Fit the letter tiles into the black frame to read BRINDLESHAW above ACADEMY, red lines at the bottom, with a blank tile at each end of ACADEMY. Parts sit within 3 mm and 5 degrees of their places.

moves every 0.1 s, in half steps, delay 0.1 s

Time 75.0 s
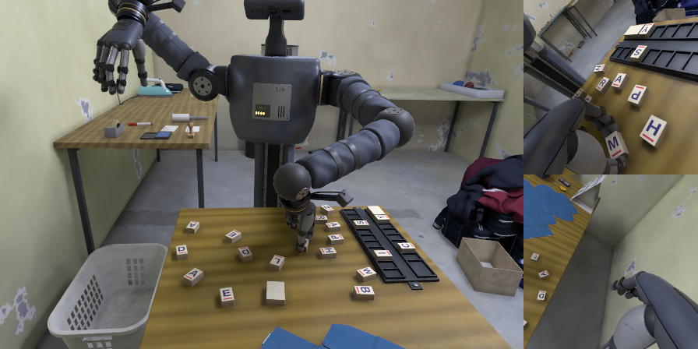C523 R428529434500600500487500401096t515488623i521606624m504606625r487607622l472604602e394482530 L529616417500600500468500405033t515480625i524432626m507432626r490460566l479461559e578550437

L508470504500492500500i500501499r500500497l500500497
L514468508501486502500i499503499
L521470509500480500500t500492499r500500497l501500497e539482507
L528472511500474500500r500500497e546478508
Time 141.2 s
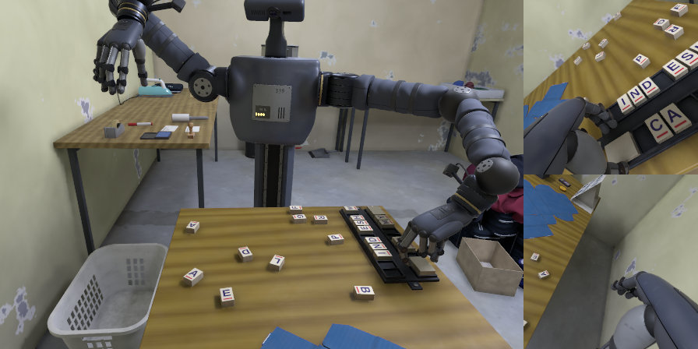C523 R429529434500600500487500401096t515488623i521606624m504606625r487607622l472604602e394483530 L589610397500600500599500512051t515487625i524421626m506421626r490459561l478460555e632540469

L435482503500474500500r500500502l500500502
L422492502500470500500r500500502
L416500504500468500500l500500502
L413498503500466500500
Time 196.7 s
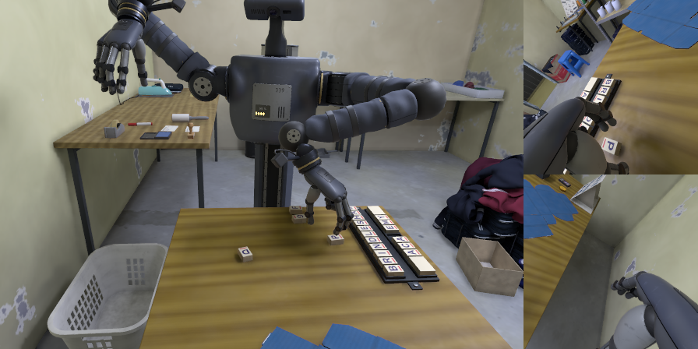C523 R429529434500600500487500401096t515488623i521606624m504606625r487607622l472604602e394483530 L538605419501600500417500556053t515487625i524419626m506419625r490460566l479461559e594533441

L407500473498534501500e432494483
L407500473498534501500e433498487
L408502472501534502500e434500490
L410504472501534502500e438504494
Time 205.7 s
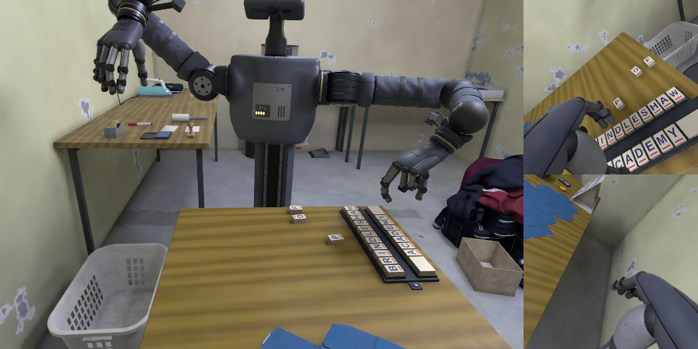C523 R429529434500600500487500401096t515488623i521606624m504606625r487607622l472604602e394482530 L588588428500600500599500511065t515493625i524413625m507413625r490460566l478460558e646537498

Ll501501501
hold
hold
hold
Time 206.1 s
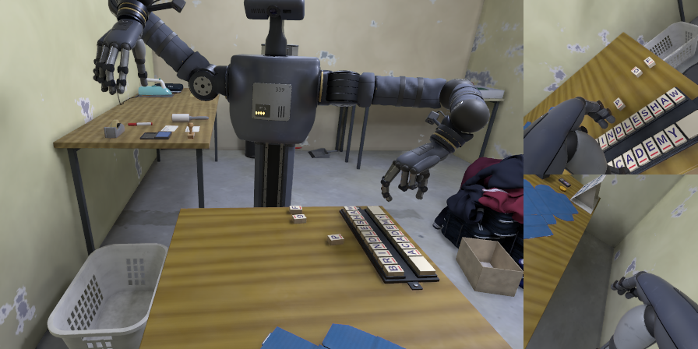C523 R429529434500600500487500401096t515488623i521606624m504606625r487607622l472604602e394482530 L588588428500600500599500511065t515493625i524413625m507413625r490460566l479461559e646537498

hold
hold
hold
hold
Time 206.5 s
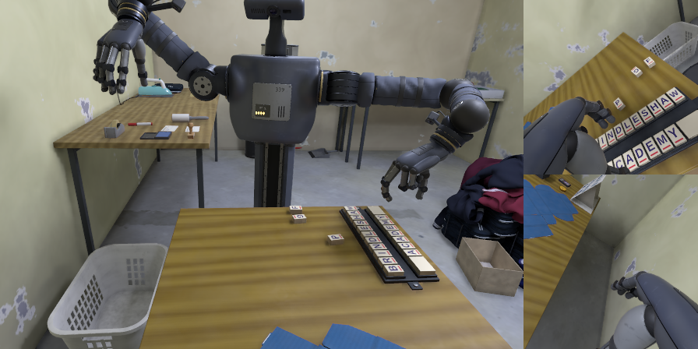C523 R429529434500600500487500401096t515488623i521606624m504606625r487607622l472604602e394482530 L588588428500600500599500511065t515493625i524413625m507413625r490460566l479461559e646537498

done
